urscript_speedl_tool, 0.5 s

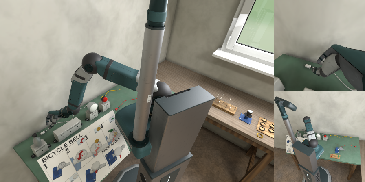R -484 893 741, -42 84 -34, -71 -7 70, 11, tips 15 28 124, 15 65 126, 6 44 74. Camera 953, 5 61 79, 100 -9 0

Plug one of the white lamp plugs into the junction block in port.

speedl(in_tool([-0.010, 0.009, 0.020, -0.03, 0.02, -0.02]), a=5)
rq_move(227)
set_thumb([0.000, 0.000, 0.000])
set_index([0.000, 0.000, 0.000])
set_middle([0.000, 0.000, 0.000])
